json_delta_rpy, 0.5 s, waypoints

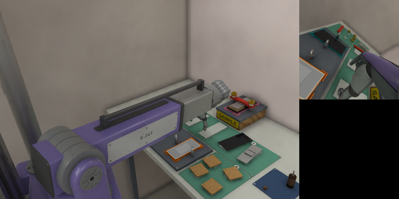R 585 356 61, 0 -5 -100, -20 98 -5, 48, tips 15 2 122, 16 94 121, 7 36 86, -9 32 78, -18 32 70. Base. Camera 96 -514 766, 26 83 -50, 94 -34 -7

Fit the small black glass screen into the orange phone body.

{"arm": {"position": {"x": 93.1, "y": -96.5, "z": -7.2}, "rotation": {"roll": 1.1, "pitch": 0.1, "yaw": -5.1}, "grip": 0.48, "thumb": {"thumb_x": 0.4, "thumb_y": 1.6, "thumb_z": 0.3}, "index": {"index_x": 0.0, "index_y": -3.1, "index_z": 0.8}, "middle": {"middle_x": 0.0, "middle_y": 0.0, "middle_z": 1.0}, "ring": {"ring_x": 0.0, "ring_y": -1.0, "ring_z": 0.0}, "little": {"little_x": 0.4, "little_y": 0.2, "little_z": 0.3}}}
